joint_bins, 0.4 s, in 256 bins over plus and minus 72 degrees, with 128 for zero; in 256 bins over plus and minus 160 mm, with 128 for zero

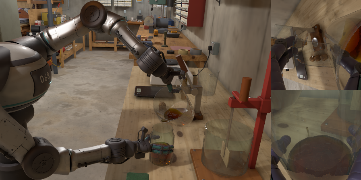R joints 25 -11 141 56 -95 8 13, 458 91 68, 86 50 -11, 50 -87 0, 68, tips 0 -36 96, 8 43 97, -8 43 97. L joints 124 1 24 77 -94 -56 127, 508 186 241, 61 53 -58, -29 -54 -79, 39, tips 0 23 95, 8 -27 97, -8 -27 97. Torso joints 362. Camera 395 -625 508, -4 94 -34, 100 5 2

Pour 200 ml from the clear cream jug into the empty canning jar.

128 128 128 128 128 128 128 162 128 128 128 128 128 128 128 128 128 128 128 128 128 128 128 128 73 128 128 128 128 128 128 128 128 128 128
